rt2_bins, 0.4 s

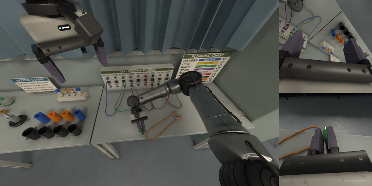R 369 -197 57, -80 32 -50, 37 93 0, 12. L 471 -76 478, 0 0 -100, 0 100 0, 94. Base. Camera 221 -51 605, 51 -44 -74, -65 -76 0

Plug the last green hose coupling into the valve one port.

0 136 134 140 129 132 72 255 128 128 128 128 128 128 0 128 128 128
